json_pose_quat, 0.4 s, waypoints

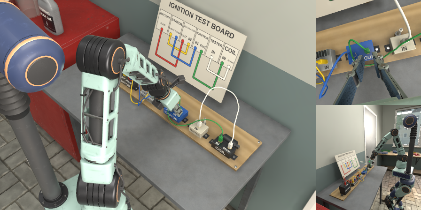R 461 244 83, 44 11 -89, 23 -97 -1, 24. Base. Camera -112 -488 1123, 38 56 -74, 83 -55 0
{"arm": {"position": [0.461, 0.244, 0.083], "rotation": [0.032, -0.966, -0.112, -0.230], "gripper": 0.024}, "base": [0.000, 0.000, 0.000]}

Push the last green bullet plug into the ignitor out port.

{"arm": {"position": [0.392, 0.213, 0.179], "rotation": [0.014, -0.974, -0.202, -0.099], "gripper": 0.023}}
